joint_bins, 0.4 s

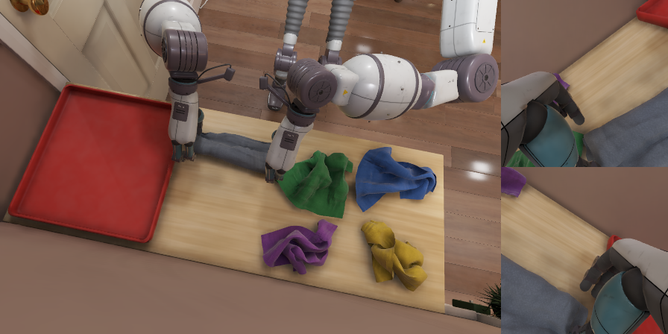R joints 51 45 -15 116 33 -86 34, 713 -351 49, 0 -1 -100, 99 -12 0, 56, tips 21 20 153, 30 96 154, 6 97 154. L joints 88 17 -67 101 29 -90 62, 742 -120 52, -1 0 -100, -99 12 1, 41, tips 22 -16 153, 22 -100 155, 8 -54 93. Torso joints 400. Base. Camera 980 -177 765, -29 -1 -96, -14 99 3

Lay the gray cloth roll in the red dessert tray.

123 127 127 126 125 134 128 120 128 128 128 128 128 128 128 128 128 124 126 126 124 121 129 134 88 128 128 128 128 128 128 128 128 128 128 128 128 128
